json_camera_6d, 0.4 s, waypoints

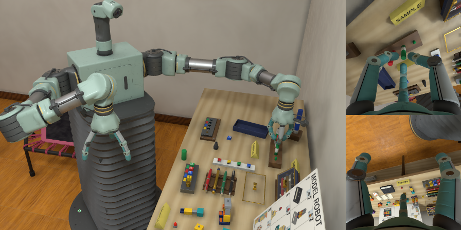R -218 115 1196, -1 85 53, 87 -26 43, 142, tips 0 -82 147, 71 41 147, -71 41 147. L 432 97 1441, -1 85 52, -25 51 -82, 23, tips 0 20 146, 17 -10 146, -17 -10 147. Base. Camera 944, 1 -85 -53
{"right": {"position": [-0.218, 0.115, 1.196], "rotation": [-0.501, -0.460, 0.734, 0.866, -0.260, 0.428], "gripper": 0.142, "thumb": [0.000, -0.082, 0.147], "index": [0.071, 0.041, 0.147], "middle": [-0.071, 0.041, 0.147]}, "left": {"position": [0.432, 0.097, 1.441], "rotation": [0.967, 0.138, -0.214, -0.255, 0.506, -0.824], "gripper": 0.023, "thumb": [0.000, 0.020, 0.146], "index": [0.017, -0.010, 0.146], "middle": [-0.017, -0.010, 0.147]}, "base": [0.000, 0.000, 0.000]}

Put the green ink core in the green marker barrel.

{"right": {"position": [-0.218, 0.116, 1.196], "rotation": [-0.500, -0.459, 0.734, 0.866, -0.261, 0.427], "gripper": 0.142, "thumb": [0.000, -0.082, 0.147], "index": [0.071, 0.041, 0.147], "middle": [-0.071, 0.041, 0.147]}, "left": {"position": [0.431, 0.107, 1.446], "rotation": [0.967, 0.138, -0.215, -0.255, 0.505, -0.824], "gripper": 0.023, "thumb": [0.000, 0.020, 0.146], "index": [0.017, -0.010, 0.147], "middle": [-0.017, -0.010, 0.147]}, "base": [0.000, 0.000, 0.000]}
